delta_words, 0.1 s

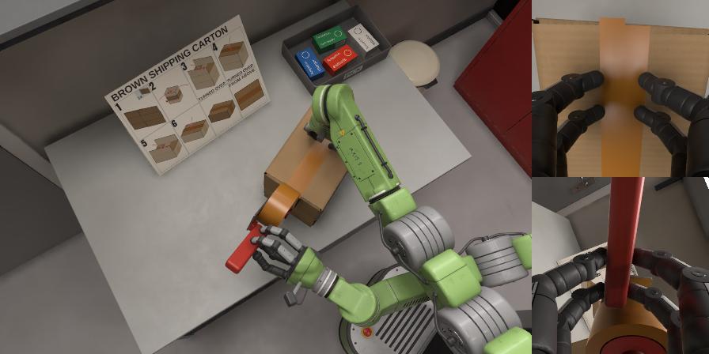R 0 924 178, -84 0 54, 21 -92 33, 16, tips 20 -16 145, 18 16 145, -18 11 144, -18 -20 146. L 178 1018 470, 11 98 18, 84 1 -55, 30, tips 18 23 146, 18 -23 147, -18 -23 146, -18 22 146. Base. Camera 2076, 2 94 33, 100 -2 0

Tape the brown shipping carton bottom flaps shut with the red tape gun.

R right 2 down 25 away 4 tipaway 1 tipright 1 close 15t499520490i500470484m500475486r500536481 L down 8 near 2 tipaway 0 close 1i500500499m500500501r500504502 B500500500
